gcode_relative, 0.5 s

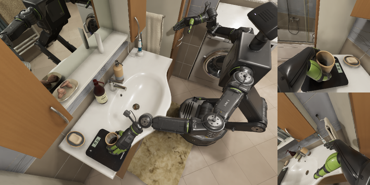R 457 -101 275, 26 88 -40, 94 -32 -11, 96, tips 15 -12 123, 21 106 124, 4 106 125, -13 107 122, -28 104 102. L 541 750 107, 71 16 -69, 16 -99 -6, 62, tips 15 -9 125, 21 -84 125, 4 -88 125, -13 -89 122, -28 -82 109. Camera 306 884 884, 26 -50 -83, -90 -44 -2

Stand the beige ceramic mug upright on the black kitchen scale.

T2 G91 G1 X3.5 Y29.4 Z-28.6 A-0.8 B-6.5 C2.4 S47.8
